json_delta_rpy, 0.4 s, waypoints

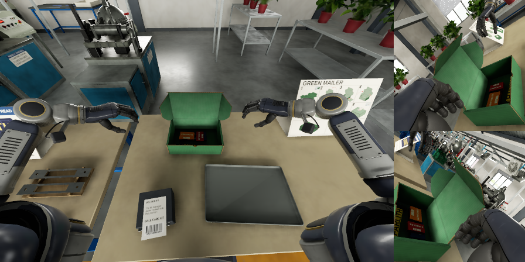R 505 -229 980, 21 36 -91, 45 79 42, 50, tips 15 15 124, 21 79 125, 4 80 125, -13 80 122, -27 82 109. L 463 271 991, 21 -37 -91, -45 78 -42, 49, tips 15 -15 125, 21 -79 125, 4 -79 125, -13 -79 121, -27 -82 109. Base. Head 0 50. Camera 112 1 1378, 64 0 -77, 0 -100 0

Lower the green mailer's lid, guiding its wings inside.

{"right": {"position": {"x": -1.7, "y": 0.0, "z": 1.1}, "rotation": {"roll": 0.0, "pitch": -0.1, "yaw": 0.0}, "thumb": {"thumb_x": 0.2, "thumb_y": -0.5, "thumb_z": 0.0}, "index": {"index_x": 0.0, "index_y": -0.2, "index_z": 0.0}, "middle": {"middle_x": 0.0, "middle_y": 0.4, "middle_z": 0.0}, "ring": {"ring_x": 0.0, "ring_y": 0.1, "ring_z": 0.0}}, "left": {"position": {"x": -1.7, "y": 0.4, "z": 0.9}, "rotation": {"roll": 0.0, "pitch": -0.1, "yaw": 0.0}, "thumb": {"thumb_x": 0.1, "thumb_y": 0.2, "thumb_z": 0.0}, "index": {"index_x": 0.0, "index_y": -0.4, "index_z": 0.0}, "middle": {"middle_x": 0.0, "middle_y": -0.1, "middle_z": 0.0}, "ring": {"ring_x": 0.0, "ring_y": -0.2, "ring_z": 0.0}, "little": {"little_x": -0.1, "little_y": -0.1, "little_z": 0.0}}, "base": {"forward": 37.5, "left": 6.7, "turn_left": -0.8}}
